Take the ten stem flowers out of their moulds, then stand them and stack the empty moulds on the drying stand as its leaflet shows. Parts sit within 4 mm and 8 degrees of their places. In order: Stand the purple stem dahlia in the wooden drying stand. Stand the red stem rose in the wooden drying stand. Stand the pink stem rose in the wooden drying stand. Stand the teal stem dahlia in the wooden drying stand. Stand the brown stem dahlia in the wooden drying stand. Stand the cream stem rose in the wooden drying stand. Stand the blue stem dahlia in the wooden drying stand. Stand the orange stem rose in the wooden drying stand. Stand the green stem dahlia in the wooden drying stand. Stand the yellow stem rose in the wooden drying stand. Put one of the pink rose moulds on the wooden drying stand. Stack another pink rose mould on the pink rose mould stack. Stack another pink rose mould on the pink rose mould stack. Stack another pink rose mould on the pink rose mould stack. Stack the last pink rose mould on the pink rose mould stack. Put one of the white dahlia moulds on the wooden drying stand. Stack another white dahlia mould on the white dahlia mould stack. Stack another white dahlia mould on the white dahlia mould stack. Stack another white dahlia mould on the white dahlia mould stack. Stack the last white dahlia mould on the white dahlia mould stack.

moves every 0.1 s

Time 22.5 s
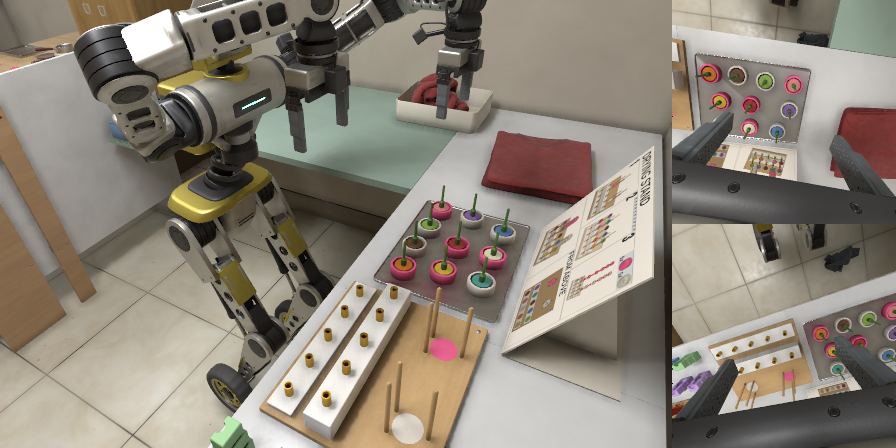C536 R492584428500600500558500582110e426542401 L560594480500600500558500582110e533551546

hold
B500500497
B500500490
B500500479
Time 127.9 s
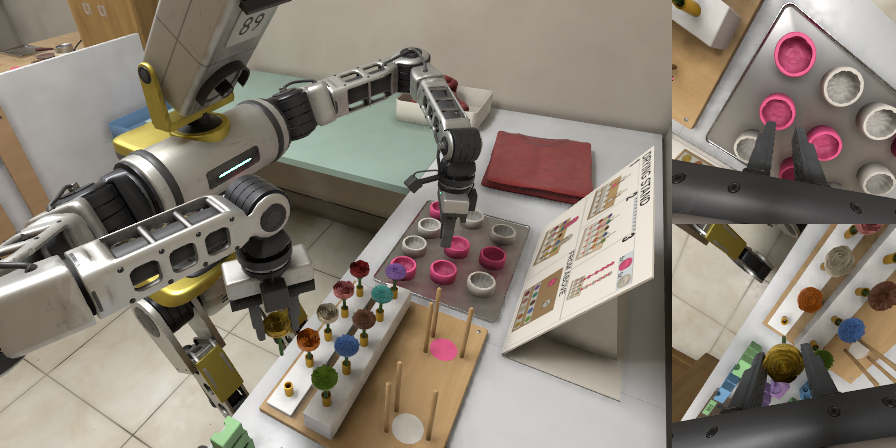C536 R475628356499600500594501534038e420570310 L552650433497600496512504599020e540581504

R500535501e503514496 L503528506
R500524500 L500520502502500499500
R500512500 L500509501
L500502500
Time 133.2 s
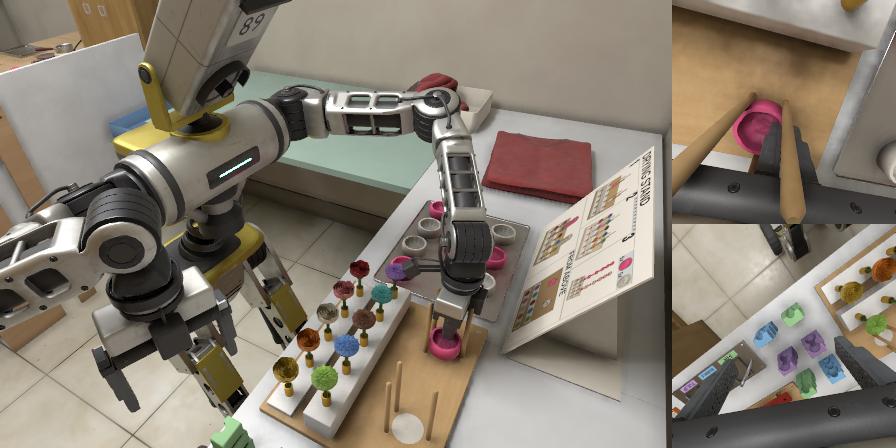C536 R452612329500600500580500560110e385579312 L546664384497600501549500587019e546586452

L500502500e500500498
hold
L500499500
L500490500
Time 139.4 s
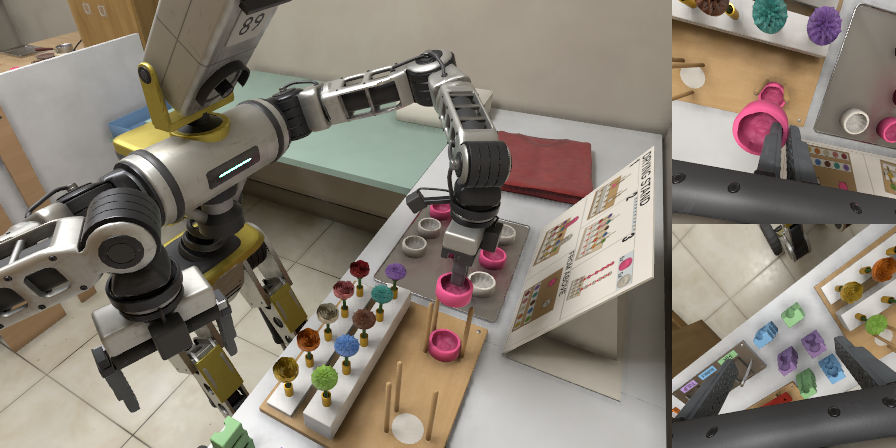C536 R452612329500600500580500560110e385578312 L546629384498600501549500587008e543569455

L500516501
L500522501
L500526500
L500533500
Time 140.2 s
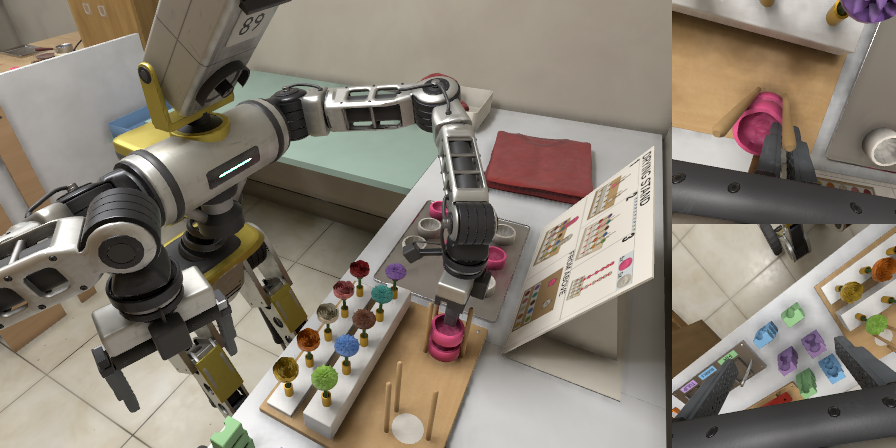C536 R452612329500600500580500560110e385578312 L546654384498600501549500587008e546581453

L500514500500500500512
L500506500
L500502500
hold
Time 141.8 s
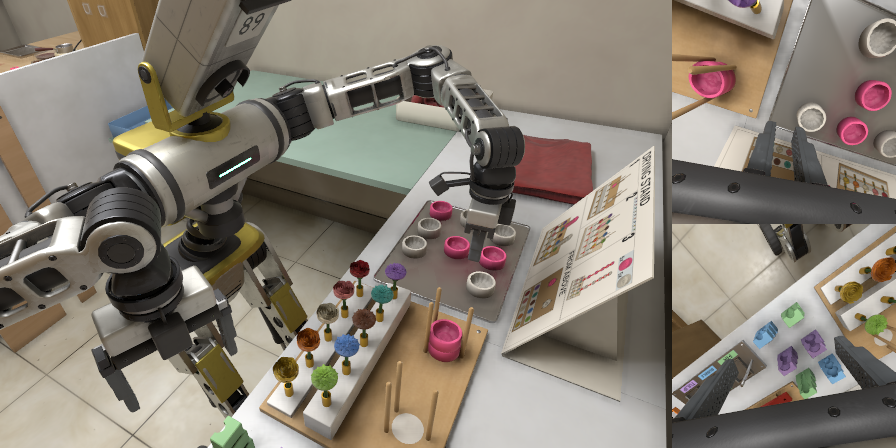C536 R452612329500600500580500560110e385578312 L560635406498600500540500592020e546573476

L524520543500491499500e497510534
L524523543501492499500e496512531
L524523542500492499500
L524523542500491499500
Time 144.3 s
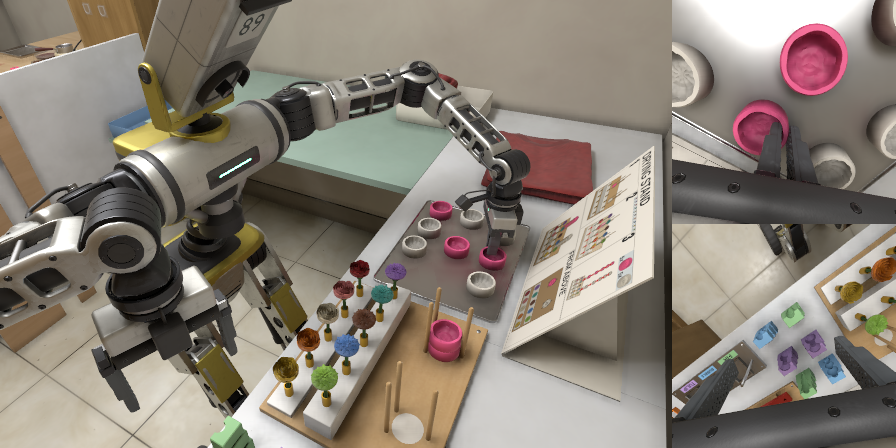C536 R452612329500600500580500560110e385578312 L583667445500600500512500599008e543587500

L500498500
L500491499500500500497
L499482497500500500504
L494473490500502500500
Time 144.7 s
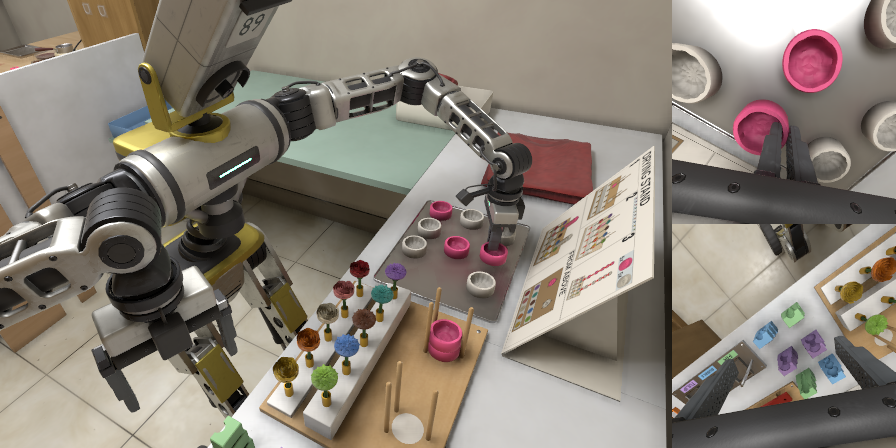C536 R452612329500600500580500560110e385578312 L582661444500600500513500599008e542586500

L489468479500504500500
L484468470500506500500
L480471464500508501500
L478472461500508501500e506486479
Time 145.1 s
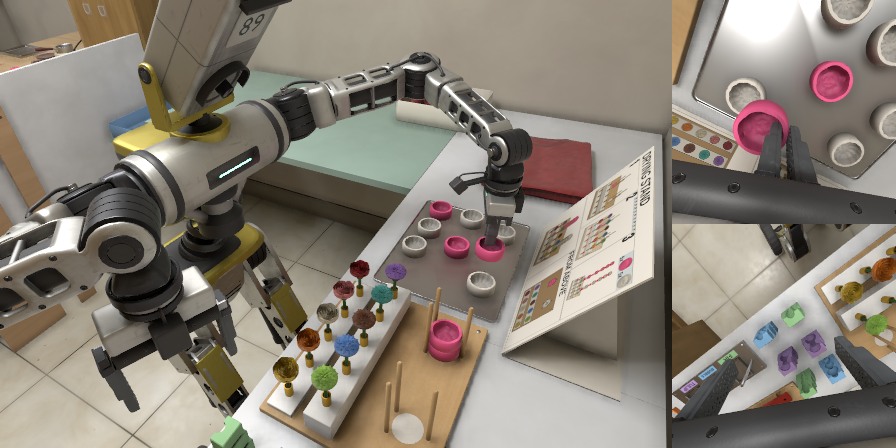C536 R452612329500600500580500560110e385578312 L574648430500600500523500597008e544581496

L478473461500508500500e505483477
L478473461500508500500
L479473462500508500500
L479474461499508500500
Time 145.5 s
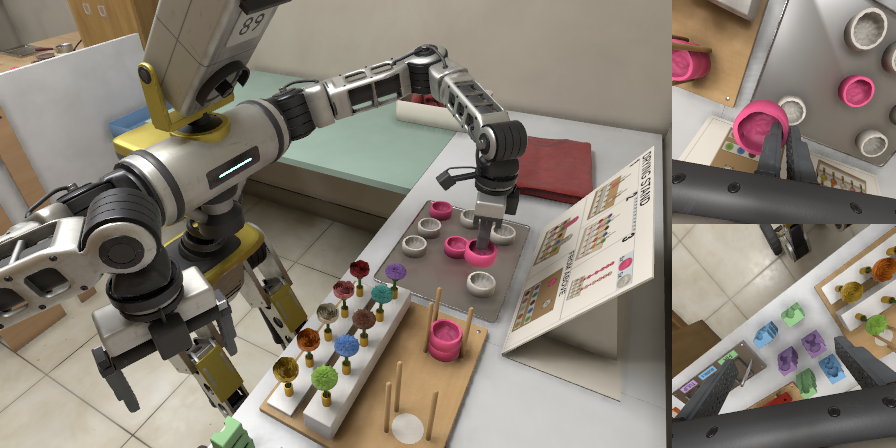C536 R452612329500600500580500560110e385578312 L564636413500600500535500594008e545574484

L478476460499508500500
L477482458500507500500
L476488457500507501500e499489461
L477494458500506500500
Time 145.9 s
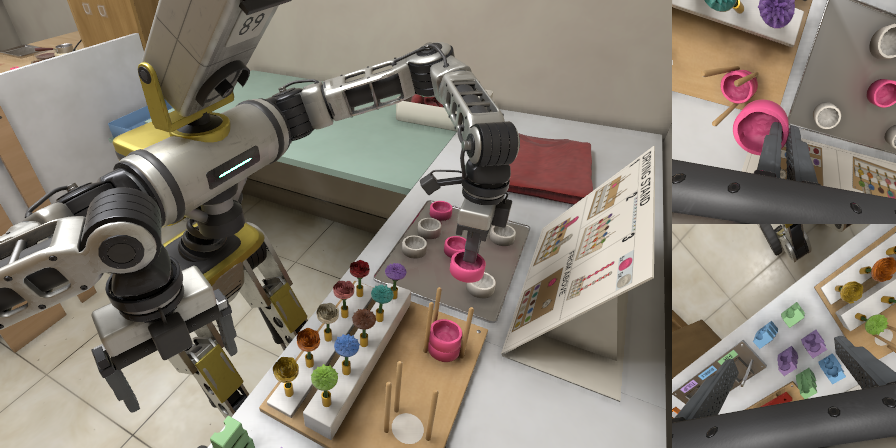C536 R452612329500600500580500560110e385578312 L553629395500600500545500589008e545569469

L479498462499505500500
L484501471499504500500
L489501481
L495501491500501500500
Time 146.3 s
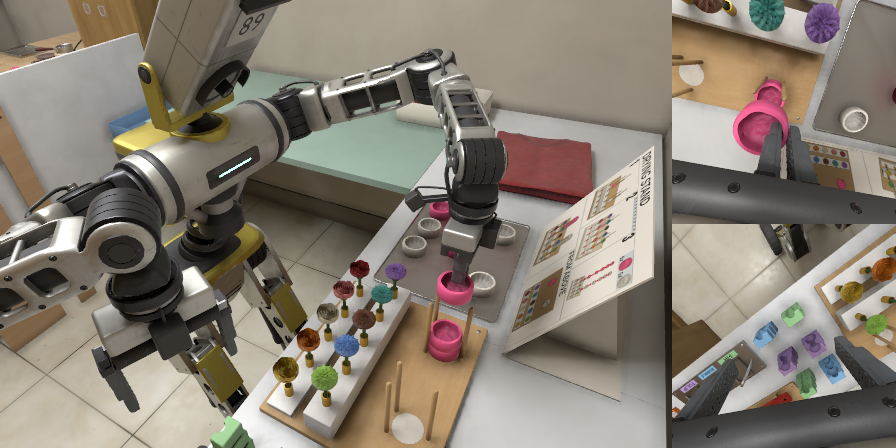C536 R452612329500600500580500560110e385578312 L547629384500600500549500587008e544569457

hold
L500500500
hold
L500501500
L500509501
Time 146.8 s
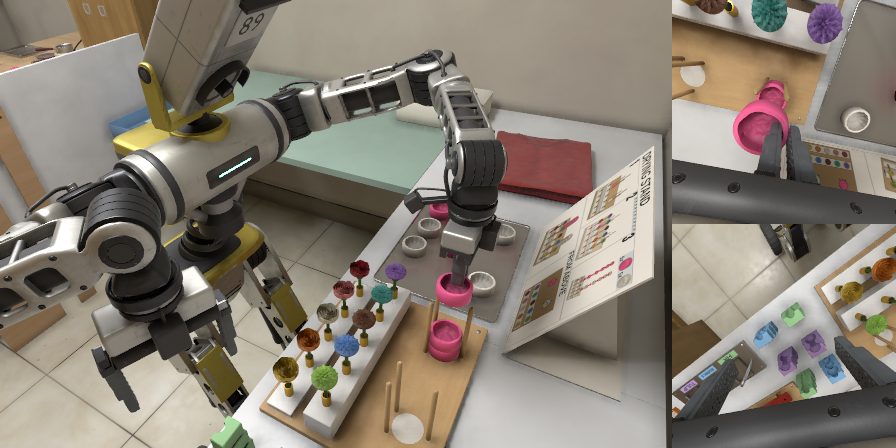C536 R452612329500600500580500560110e385578312 L546629384500600500549500587008e544569456

L500518501
L500525501
L500530500
L500534500e502511497
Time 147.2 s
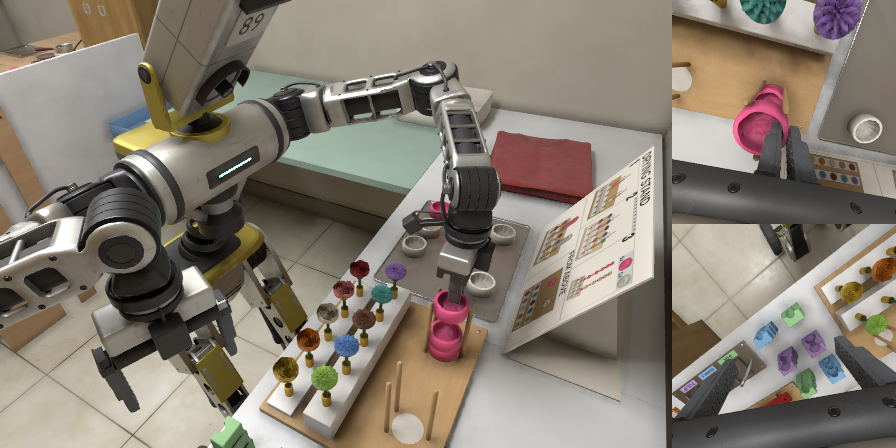C536 R452612329500600500580500560110e385578312 L546641384500600500549500587008e545574455

L500534500e502513496
L500526500e502512497
L500517500500500500512
L500508500
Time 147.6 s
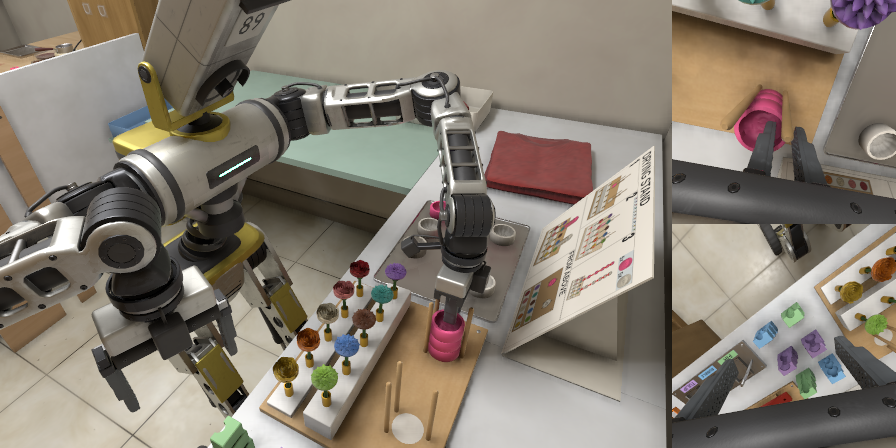C536 R452612329500600500580500560110e385578312 L546652384500600500549500587020e545578454

hold
hold
L500498500
L500490500
L500481500
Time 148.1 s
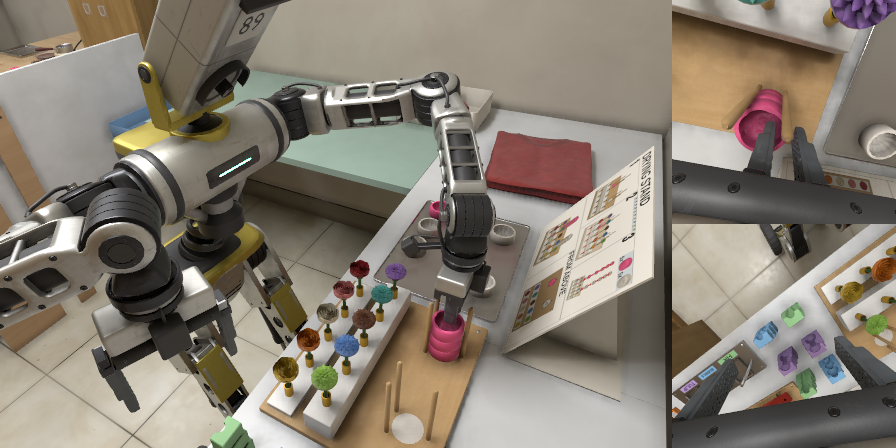C536 R452612329500600500580500560110e385578312 L546650384500600500549500587020e545578454

L500468500
L500460503
L504465518500498500500
L508476534500496500500
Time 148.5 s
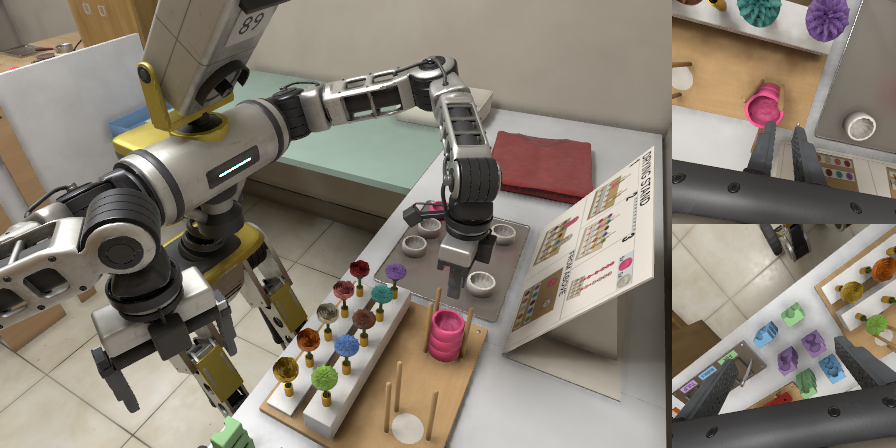C536 R451612329500600500580500560110e384578312 L547635387500600500548500587020e545572459

L511490544500495500500
L511502548500494500500e500501546
L511510549500493500500e497503547
L511514549500493501500
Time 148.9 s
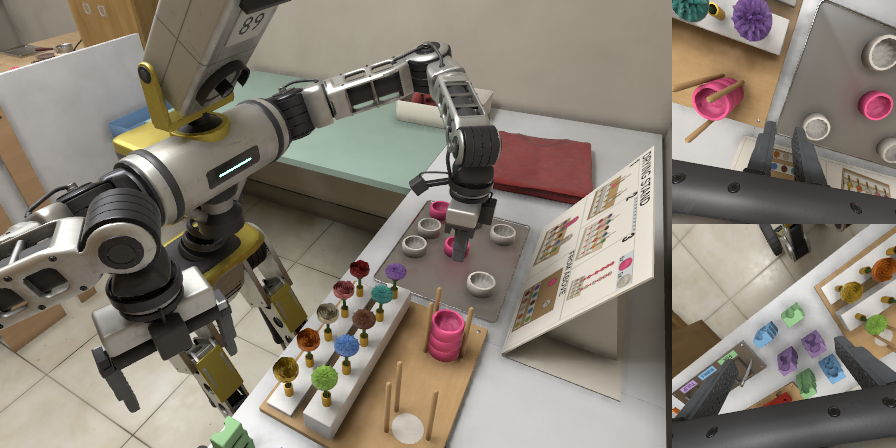C536 R452612329500600500580500560110e385578312 L553634408500600499540500592020e545571479

L511517548501492501500
L511521546501492500500
L511522545500492500500
L510521546500492500500
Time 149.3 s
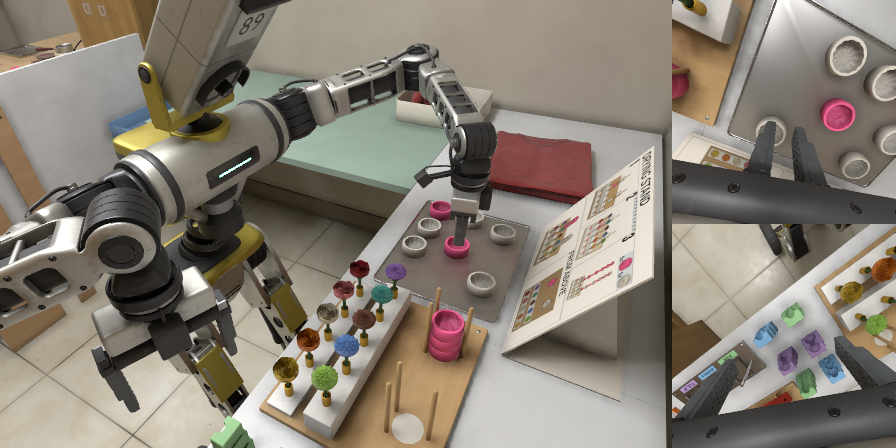C536 R452612329500600500580500560110e385578312 L558642426500600499531501595020e542578498

L510521546501492500500
L510522545501492500500
L510521543500492500500
L509519538500493500500
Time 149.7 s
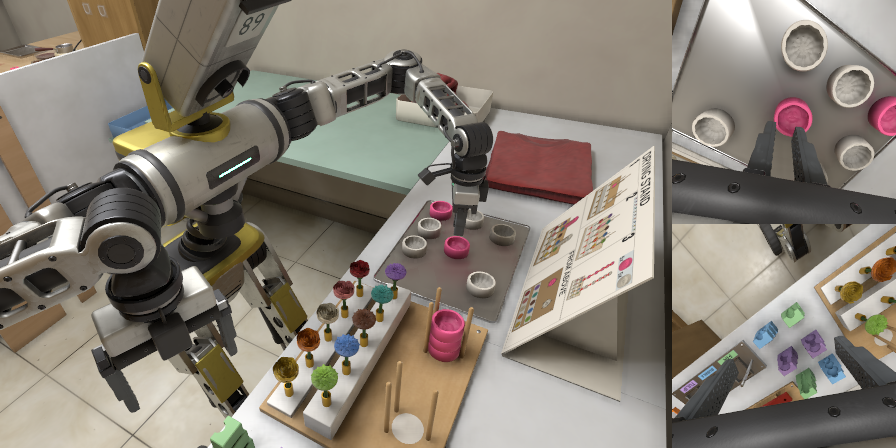C536 R452612329500600500580500560110e385578312 L563652448500600499517501599020e535585514

L506518525501495500500
L503516511e497502504
L501510503e500499500
Le500498500
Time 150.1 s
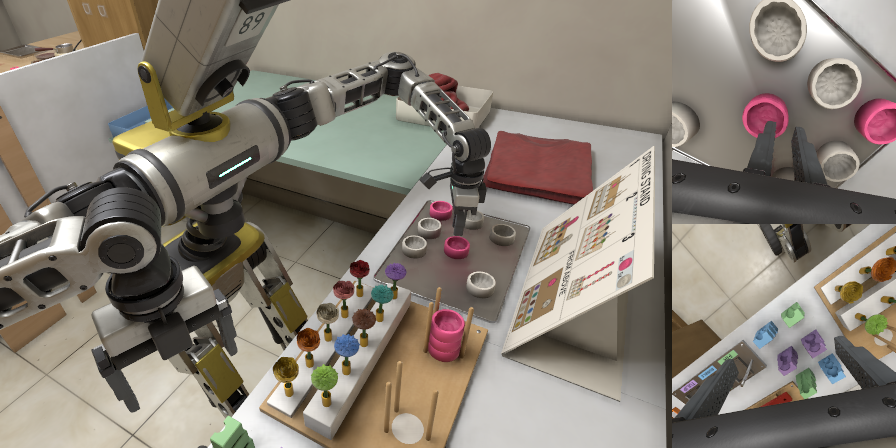C536 R452612329500600500580500560110e384578312 L565659455500600500513500599020e533587517

L500500500
hold
L500501500
L500509500
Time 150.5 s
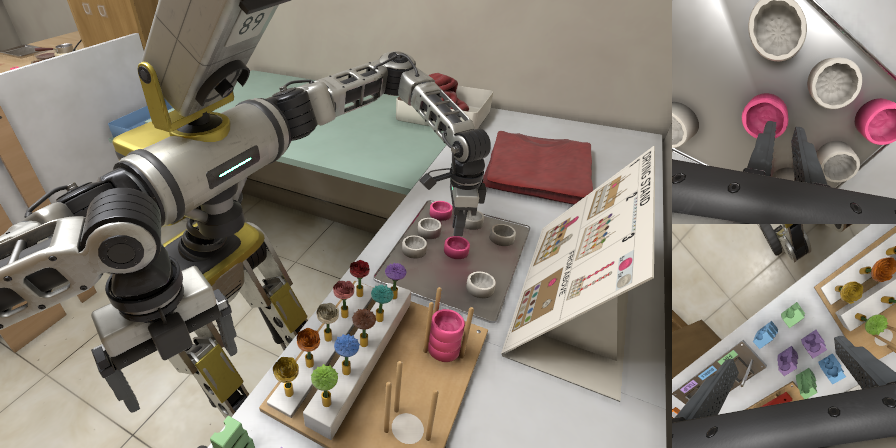C536 R452612329500600500580500560110e385578312 L565660455500600500513500599020e533587517

L500517500
L500518500
L500514500
L500508500
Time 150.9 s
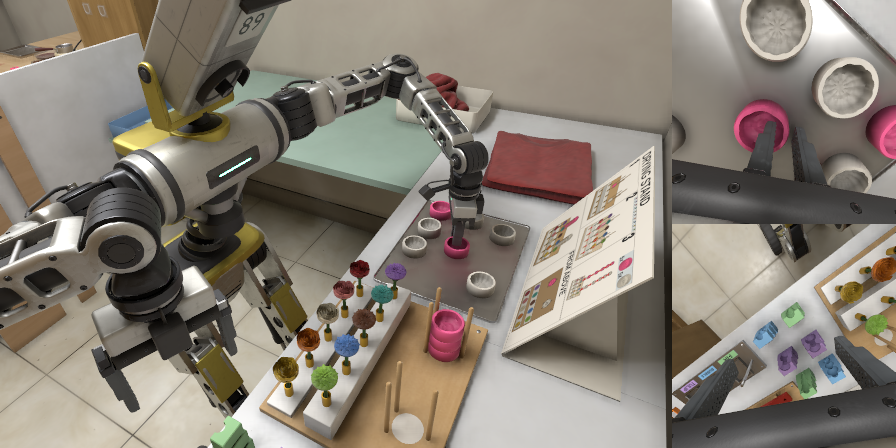C536 R452612329500600500580500560110e385578312 L565667455500600500513500599020e534588516

hold
hold
L500499500499500500487
hold
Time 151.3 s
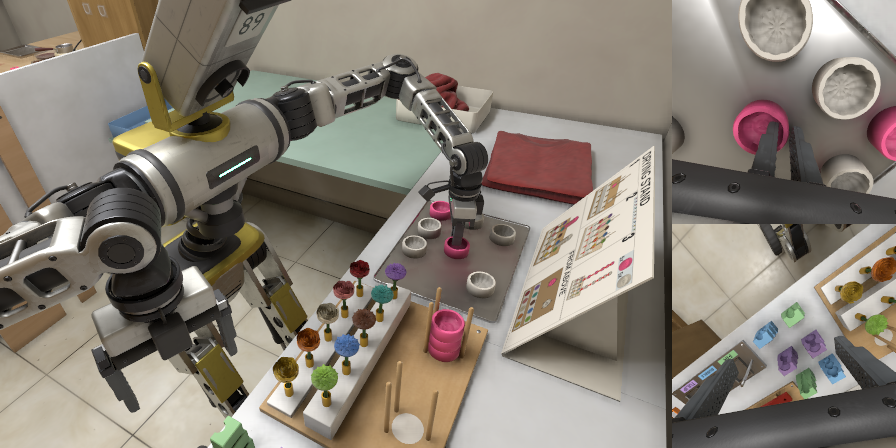C536 R452612329500600500580500560110e385578312 L565667455500600499512501599008e534588516

L500500499
hold
L500498500
L500491500500500500497
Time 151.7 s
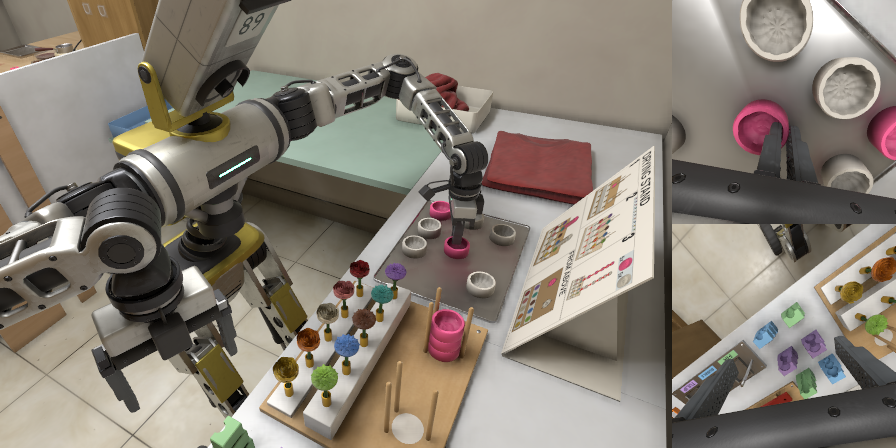C536 R452612329500600500580500560110e385578312 L565666455500600500513500599008e534588516

L500481497
L497472487500502500500
L494468475500504500500
L492469464501507500500
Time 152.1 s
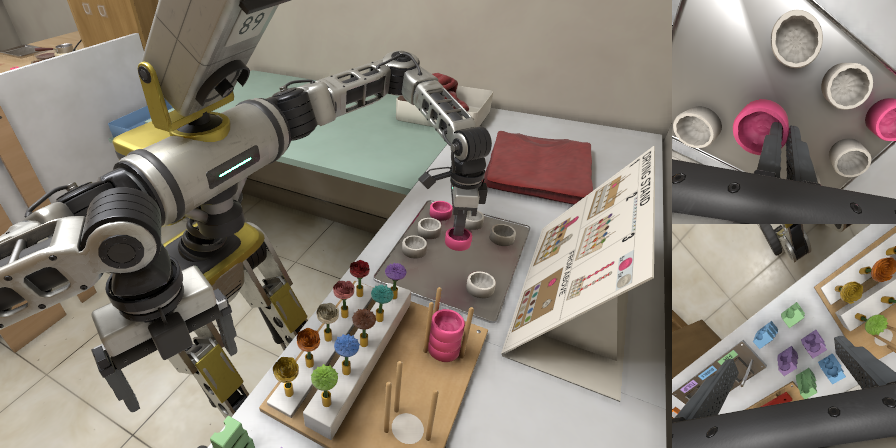C536 R452612329500600500580500560110e385578312 L563654447500600500517500599008e535585514

L491472459501508500500e517481471
L490473456500508500500
L490473456499507500500
L490473455500508500500
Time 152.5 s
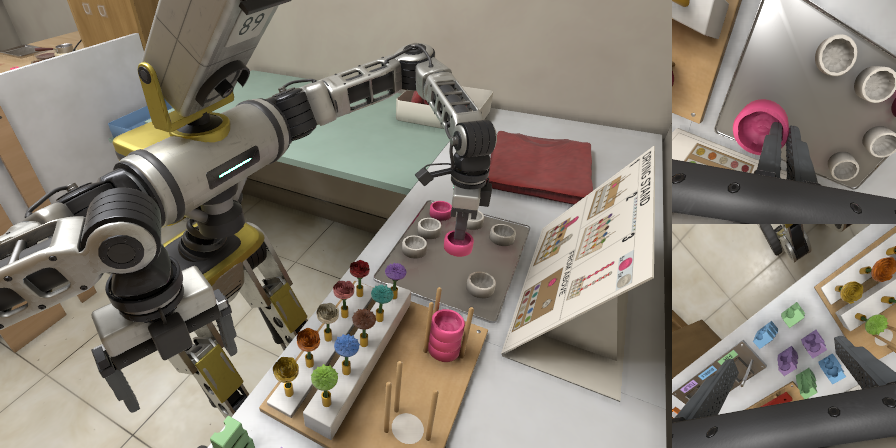C536 R452612329500600500580500560110e385578312 L559643430500600500527500596008e541578500

L490473455500508500500
L489475455499508500500
L489477455500508500500e506484459
L489481452500507500500e504486455
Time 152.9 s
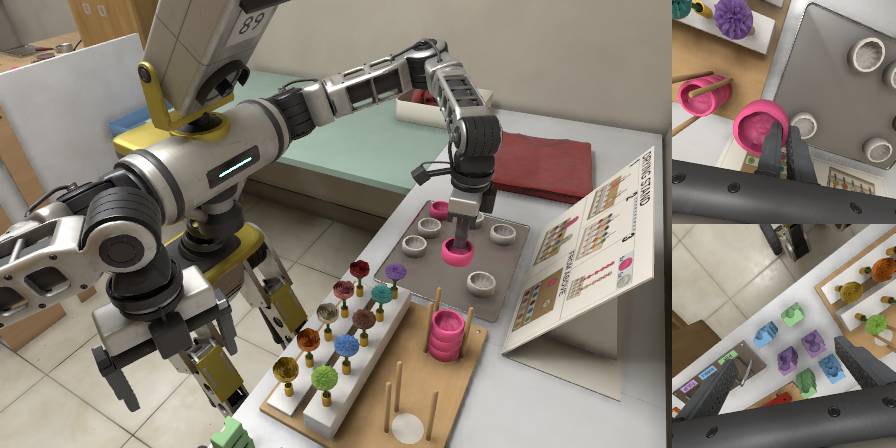C536 R452612329500600500580500560110e385578312 L553631408500600500540500591008e545571482

L489487451500506500500e501489455
L490494453499506500500e500496455
L491498456499505500500e498498458
L492501466500504500500
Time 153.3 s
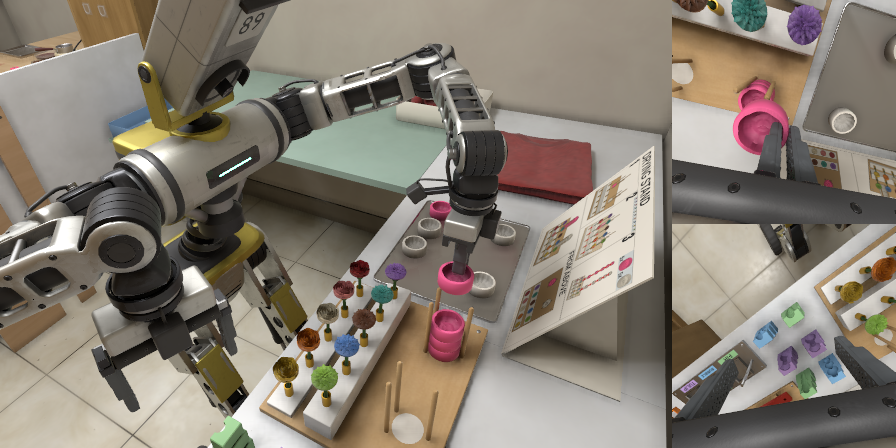C536 R452612329500600500580500560110e385578312 L548628388500600500548500588008e544568462

L494501478
L497501490499501500500
L500500497
L501500500
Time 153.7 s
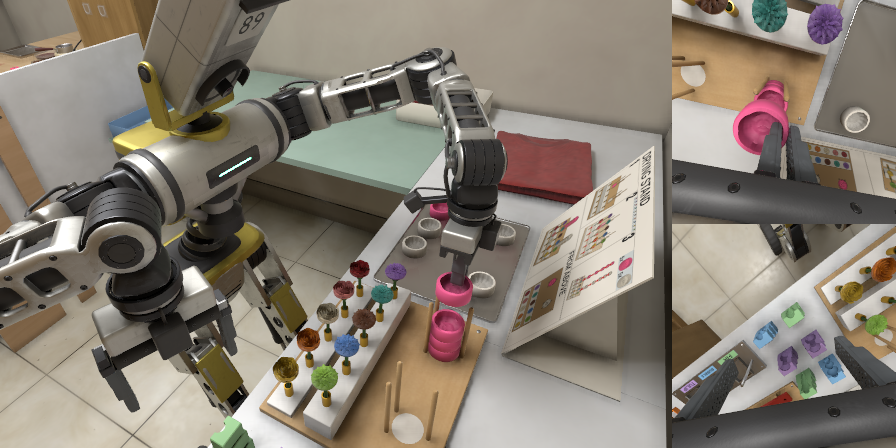C536 R452612329500600500580500560110e384578312 L547629384500600500549500587008e543568456

hold
hold
hold
L500510501
L500520501
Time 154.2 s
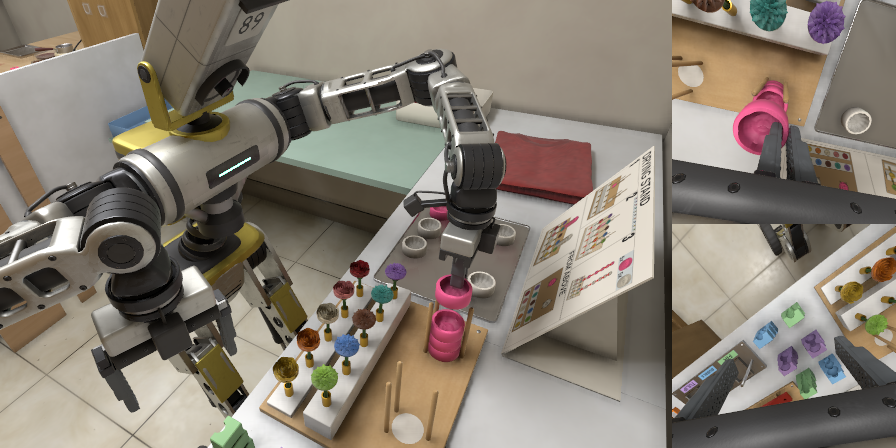C536 R452612329500600500580500560110e384578312 L546632384500600500549500587008e544569456

L500528500
L500531500
L500527500
L500519500500500500512
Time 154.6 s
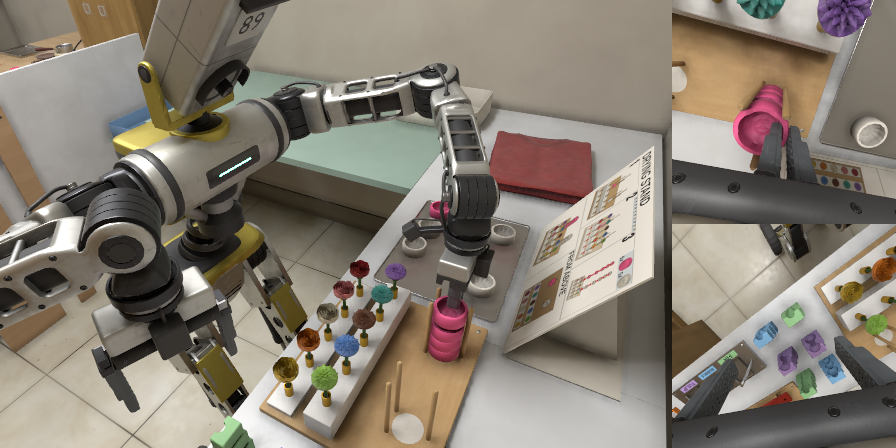C536 R452612329500600500580500560110e384578312 L547644384500600500549500587008e545575455

L499509500
hold
L500500500
L500498500
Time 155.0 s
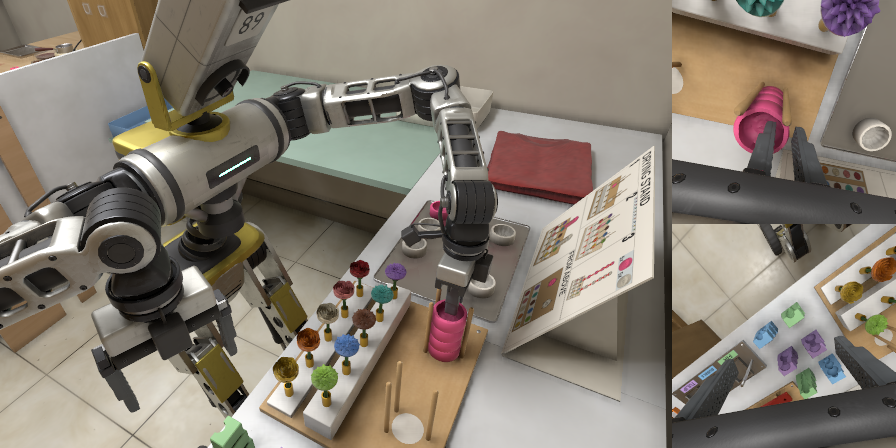C536 R452612329500600500580500560110e384578312 L546645384500600500549500587020e545576455

L500490500
L500480502
L502472510e498484511
L503469521500499500500
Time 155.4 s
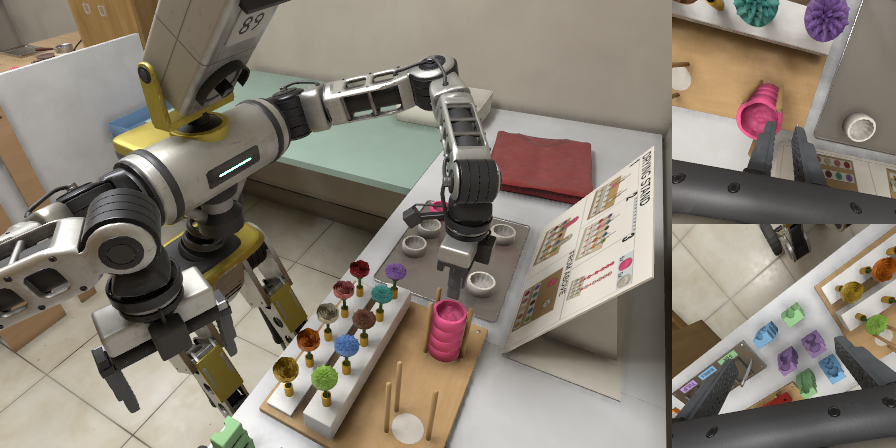C536 R452612329500600500580500560110e384578312 L547636387500600500549500587020e545572458

L504480536500497500500
L505495548501495501500
L506504553501494501500
L506507552500493500500
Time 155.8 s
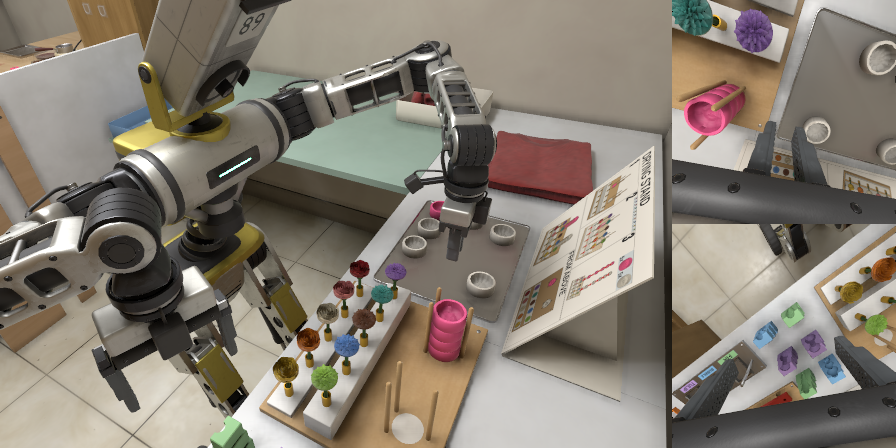C536 R452612329500600500580500560110e385578312 L550633405500600500543500590020e545571477

L505510552500492500500e492507550
L505512552501492500500e489509548
L506513551501492500500e486513547
L506514551500491500500e482516547
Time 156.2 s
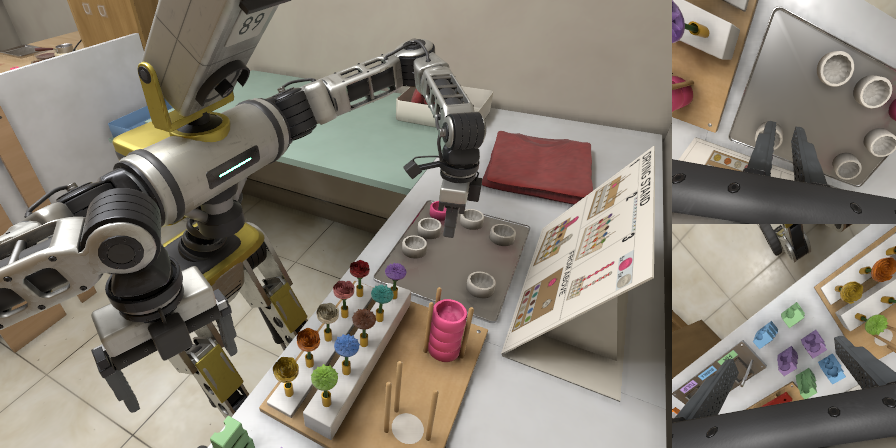C536 R452612329500600500580500560110e384578312 L553638428500600500532500595020e541575499

L506514551500491500500
L505514551501491500500
L505514551501491500500
L506514551501491500500
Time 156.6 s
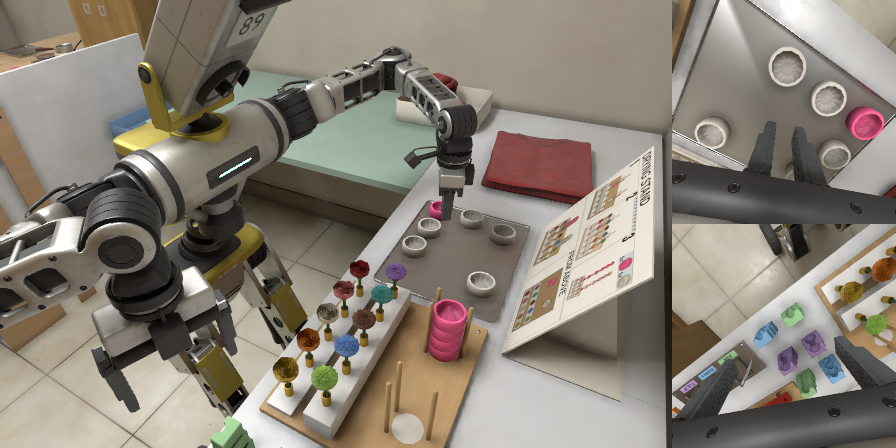C536 R452612329500600500580500560110e385578312 L556645453500600500516500599020e531584519

L506514551500491500500
L506514552500491500500
L506514552501491500500
L505513550501491500500
